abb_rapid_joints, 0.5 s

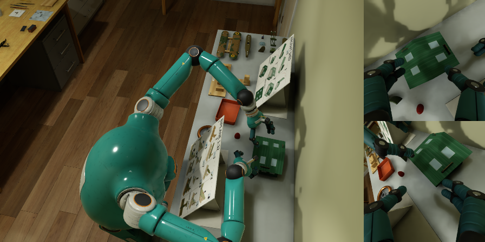R joints 93 50 -65 114 -117 50 -29, 507 75 125, 37 66 -65, 59 -71 -39, 72, tips 0 -45 145, 12 43 145, -12 43 145. L joints 136 75 -116 105 -78 41 -83, 592 185 160, 45 -28 -85, -70 -70 -14, 80, tips 0 50 146, 12 -48 146, -12 -48 146. Torso joints 432. Base. Camera 244 -774 1393, -2 65 -76, 100 1 -2
T_ROB_R: MoveAbsJ [93.0,49.7,-64.5,114.2,-116.8,49.6,-28.9], vmax, fine, tool0;
T_ROB_R: g_MoveTo 71.6;
T_ROB_R: Set_thumb [0.0,-45.4,144.9];
T_ROB_R: Set_index [11.5,43.4,145.2];
T_ROB_R: Set_middle [-11.5,43.2,145.3];
T_ROB_L: MoveAbsJ [135.7,74.8,-115.7,104.9,-78.0,41.5,-83.3], vmax, fine, tool0;
T_ROB_L: g_MoveTo 80.3;
T_ROB_L: Set_thumb [0.0,49.5,146.0];
T_ROB_L: Set_index [11.5,-48.1,146.2];
T_ROB_L: Set_middle [-11.5,-47.6,146.4];
Set_torso [431.7];
Set_base [0.0,0.0,0.0];

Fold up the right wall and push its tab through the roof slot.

T_ROB_R: MoveAbsJ [93.3,49.7,-64.3,114.2,-116.3,49.9,-29.0], vmax, fine, tool0;
T_ROB_R: g_MoveTo 70.5;
T_ROB_R: Set_thumb [0.0,-44.3,144.0];
T_ROB_R: Set_index [11.5,43.5,145.7];
T_ROB_R: Set_middle [-11.5,42.5,145.3];
T_ROB_L: MoveAbsJ [135.2,75.2,-115.3,104.7,-76.8,41.3,-84.4], vmax, fine, tool0;
T_ROB_L: g_MoveTo 80.8;
T_ROB_L: Set_thumb [0.0,50.2,145.8];
T_ROB_L: Set_index [11.5,-48.1,146.3];
T_ROB_L: Set_middle [-11.5,-48.1,146.4];
Set_base [-0.1,0.1,0.0];
